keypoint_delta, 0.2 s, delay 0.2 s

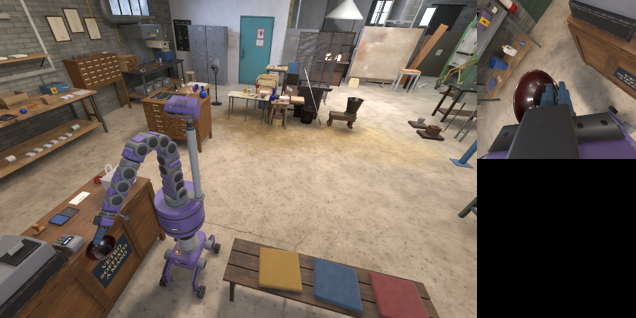R -653 897 548, -32 70 -64, -64 34 69, 11. Base. Camera 2071, 2 58 81, 100 -3 0

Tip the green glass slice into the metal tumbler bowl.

R500500501492503507507495491 B630501500
